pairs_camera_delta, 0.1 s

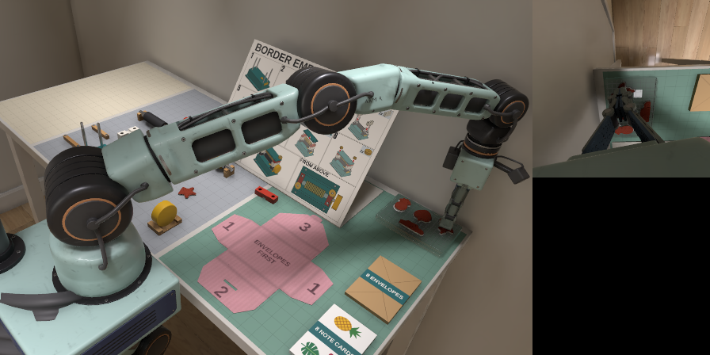R 393 91 930, -8 80 60, -48 50 -72, 0. Base. Camera 641, 8 -80 -60

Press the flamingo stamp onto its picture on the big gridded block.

position x=+0 y=-1 z=-1 rotation rx=-0.2 ry=-0.3 rz=+0.2 | base forward=+0 left=+0 turn_left=+0.0
